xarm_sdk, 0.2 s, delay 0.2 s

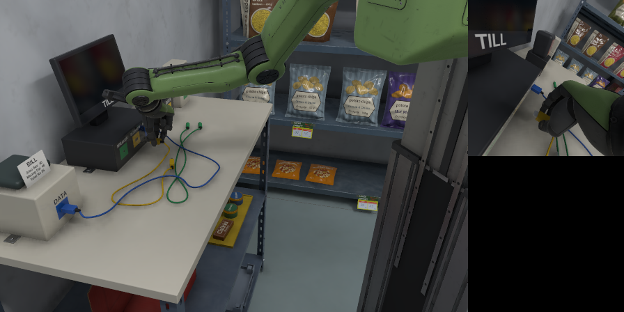R 364 -537 48, 5 -8 -100, -59 -80 3, 12, tips 15 34 124, 24 61 125, 6 61 125, -10 42 56. Base. Camera 496 444 539, -30 -82 -49, -94 34 0
arm.set_servo_cartesian([364.3, -537.4, 48.5, 178.1, -4.7, -36.3])
arm.set_gripper_position(106)
arm.move_thumb(14.9, 34.0, 124.0)
arm.move_index(24.3, 60.9, 125.3)
arm.move_middle(6.1, 61.0, 124.9)
arm.move_ring(-10.2, 42.3, 56.3)
base.move(0.0, 0.0, 0.0)

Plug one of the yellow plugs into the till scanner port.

arm.set_servo_cartesian([382.0, -549.6, 49.5, 179.1, -5.0, -36.4])
arm.set_gripper_position(3)
arm.move_thumb(18.2, 63.3, 111.2)
arm.move_index(21.4, 45.2, 119.5)
arm.move_middle(5.3, 45.9, 117.9)
arm.move_ring(-10.2, 42.3, 56.2)
